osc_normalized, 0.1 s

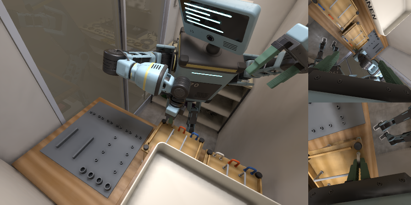R 394 -179 225, 0 0 -100, -90 43 0, 7. L 498 9 582, 3 -43 -90, 22 -88 42, 110. Base. Camera 851 -291 780, -72 2 -70, -7 99 10

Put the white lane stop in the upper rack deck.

[0.000, 0.000, -0.011, 0.000, 0.000, 0.000, 1.00, 0.000, 0.000, 0.000, 0.000, 0.000, 0.000, -1.00, 0.000, 0.000, 0.000]
